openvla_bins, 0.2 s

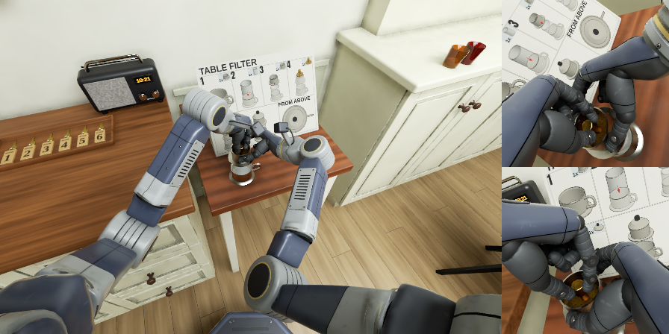R -27 -49 690, -82 38 42, -4 -79 62, 52, tips 15 13 124, 24 80 125, 6 80 125, -10 43 56, -22 42 51. L -28 -60 673, 0 62 78, -42 71 -57, 1, tips 11 -34 126, 25 -54 125, 7 -45 69, -10 -41 63, -22 -40 56. Base. Camera 631, 0 -62 -78

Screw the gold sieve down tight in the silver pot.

128 128 128 128 128 128 98 128 128 128 128 128 128 128 128 128 128 128 128 128 128 128 128 128 128 128 128 128 5 125 133 128 129 123 129 128 128 128 128 128 128 128 128 128 128 128 128
